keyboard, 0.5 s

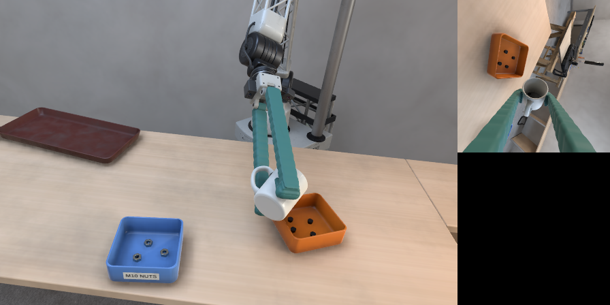R 128 453 544, 6 47 -88, 26 -86 -44, 80. Camera 602, 4 54 84, 100 -7 0

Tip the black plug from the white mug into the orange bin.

> d52 f15 s20 i1 q12 j7 x9
